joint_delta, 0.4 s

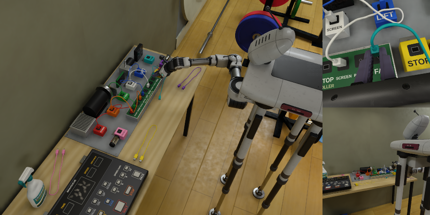R joints 79 84 -91 113 56 -55 42, 817 -173 935, 71 1 -71, 1 -100 0, 13. Torso joints 647. Base. Camera 209 1309 2415, 23 -62 -75, -92 -39 4

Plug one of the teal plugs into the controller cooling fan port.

R500482485496477507501487 B500500500
